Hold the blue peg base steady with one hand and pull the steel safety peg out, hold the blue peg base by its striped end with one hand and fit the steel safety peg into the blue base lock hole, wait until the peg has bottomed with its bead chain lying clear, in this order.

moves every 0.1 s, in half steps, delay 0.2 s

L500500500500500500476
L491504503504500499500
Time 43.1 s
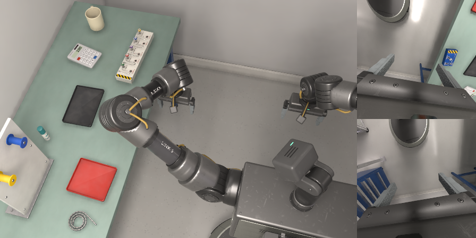C562 R594805410500600500403500525110e640711364 L483816431500600500403500525110e448733380

L477512505511498498500
L454524510521496496500e452540460
L434532515528494495500e438552440
L425536516534492495500e424580431
L422538516538492494500e423598424
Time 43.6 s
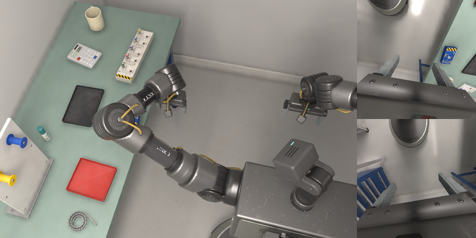C562 R594805410500600500403500525110e640712364 L475820433502599513403499523086e439740373

L422540519538494494500e440586416
L422540519537494496500e459566410
L422538519537492496500e472554409
L422538516537492496500
L419542516537492496500
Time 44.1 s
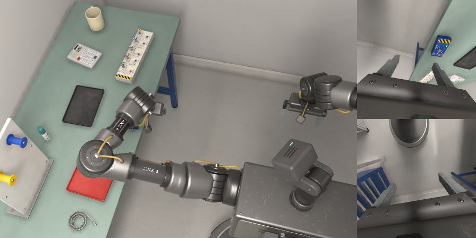C562 R594805410500600500403500525110e640712364 L455830438506589544401499517086e425760352

L419550516537492496500
L422558516534492495500
L429566512531494495500
L440564509524494497500
L453558506520496498500
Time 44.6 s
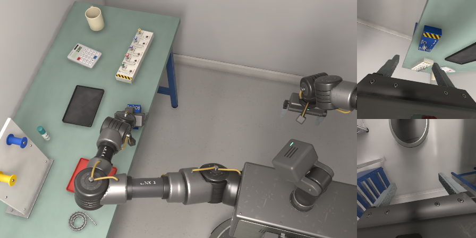C562 R593805410500600500403500525110e640712364 L436844442507572569401500511086e422772336

L469544505513498499500
L482528501508498500500
L492514500
L496506498
L497502500
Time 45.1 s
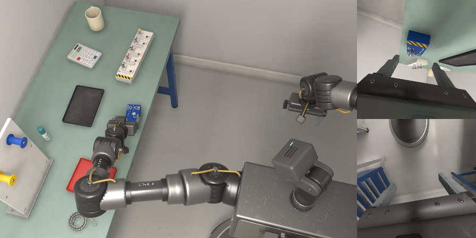C562 R593805410500600500403500525110e640712364 L428854443506564576400500508086e421778335

hold
hold
L500502500500500500490
L504516504
L508530512
L509542516
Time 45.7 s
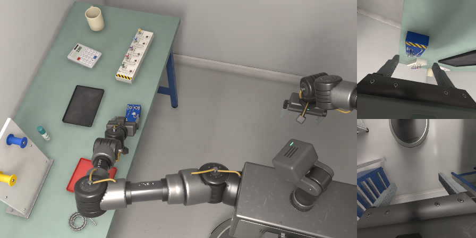C562 R594805410500600500403500525110e640712364 L428855443506564576400500508086e421779336

L509548516
L508548514
L505542511
L503534509
L501526507
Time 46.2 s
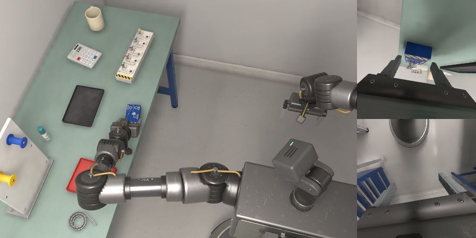C562 R594805410500600500403500525110e640712364 L430866447506564576400500508076e420784344

L500516503
hold
hold
L500498500500500500460
L500498500500500500460
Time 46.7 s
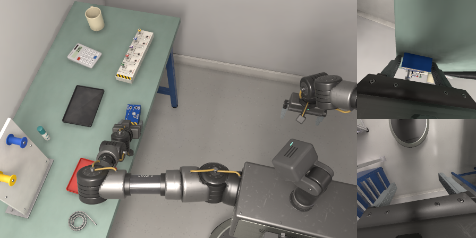C562 R594805410500600500403500525110e640712364 L430871448506564576400500508076e419786347

L500498500500500500460
L500500500500500500460
L500500500500500500460
L500500500500500500490
L500500500500500500490
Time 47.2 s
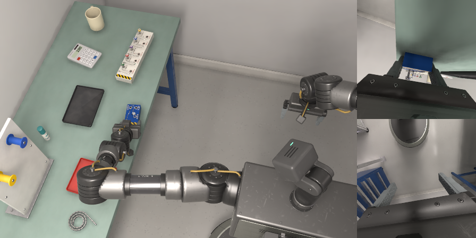C562 R594805410500600500403500525110e640712364 L430871448506564576400500508060e419786347

L500500500500500500490
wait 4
R500498500500500500460 L500482500
R500496503500500500460 L500464500
R500494506500500500460 L504438502
R500492506 L511422498503502500500e504484461
R500492506500500500460 L527416497504508499500e505482465
R498492507500500500460 L547420497506514500500e505480468
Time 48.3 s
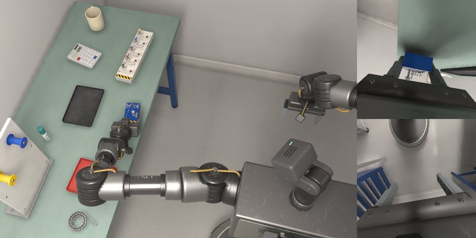C562 R593804411500600500403500525087e639711364 L430863448506565575400500508060e420782342

R497490511500500500468 L575432495504524502500
R497488514 L595440493504530502500
R497486514 L608446492506534500500
R497484514 L612450491506536500500
R495484515 L614454489504536499500
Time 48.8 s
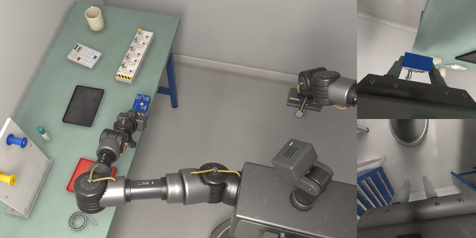C562 R592801414500600500403500525034e637712365 L447846447520564574404499526060e421778338

R495482518 L615456488503536500500
R495484518 L615460488503536500500e496510528
R495484518 L616462490501538499500
R495484518 L616462490503538497500
R494484517 L615464488503538497500
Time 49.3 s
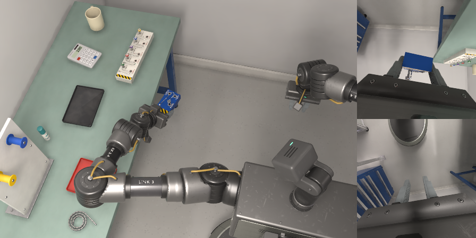C562 R591797418500600500403500525034e633712365 L476836444542563565417498555060e420778345

R495484515 L614464487501538499500
R497486514 L615464485501538499500
R497488514 L614464487501538499500
R497490511 L615466485501538499500
R495490510 L614464487500538497500
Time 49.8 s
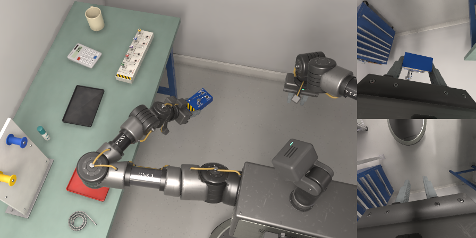C562 R589793423500600500403500525034e630713366 L505828441561563547440498580060e421784364

R497490508 L614464487502538496500
R500492506 L612464485503538497500
R501494504 L614464484501538499500e564528632
R500496503 L614464484501538499500e575514624
R500496503 L611464484500538497500
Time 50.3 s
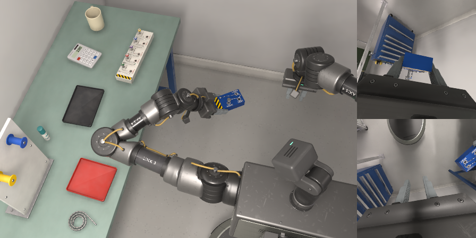C562 R588791425500600500403500525034e628713366 L537819437575563522474498596060e432795397

R500498500 L608468484500538497500
L604468485500534497500
L602470483500532497500
L600474483500530500500
L591480486499526501500
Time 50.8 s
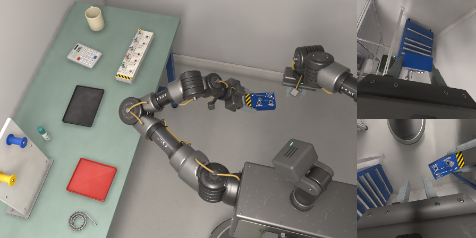C562 R588791426500600500403500525034e627714366 L564811433578563496506498600060e456795424

L578482487500522500500
L557488490499516499500
L538490491499510499500
L523494495
L513496496500502500500
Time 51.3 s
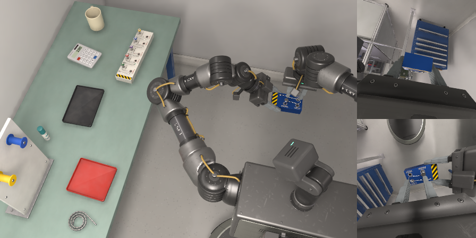C562 R588791426500600500403500525034e627714366 L582809430575564482524500597060e476793436

L507496499
L504496499500502497500
hold
hold
L499496499499500499500
